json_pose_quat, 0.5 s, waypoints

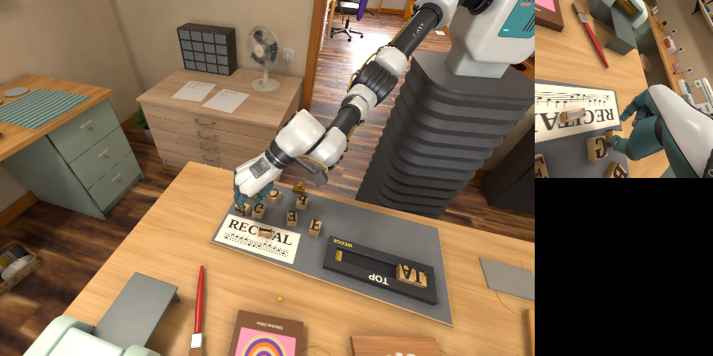R 520 -643 77, -13 -18 -98, 67 -75 4, 14, tips 15 26 124, 15 67 125, 6 44 74, -10 40 66, -21 39 60. Base. Camera 908 -552 559, -70 -9 -70, -15 99 2
{"arm": {"position": [0.520, -0.643, 0.077], "rotation": [0.059, 0.929, 0.352, -0.095], "gripper": 0.014, "thumb": [0.015, 0.026, 0.124], "index": [0.015, 0.067, 0.125], "middle": [0.006, 0.044, 0.074], "ring": [-0.010, 0.040, 0.066], "little": [-0.021, 0.039, 0.060]}, "base": [0.000, 0.000, 0.000]}

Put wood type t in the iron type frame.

{"arm": {"position": [0.504, -0.662, 0.070], "rotation": [0.148, 0.819, 0.496, -0.250], "gripper": 0.017, "thumb": [0.015, 0.024, 0.125], "index": [0.015, 0.069, 0.126], "middle": [0.006, 0.044, 0.075], "ring": [-0.010, 0.041, 0.066]}}
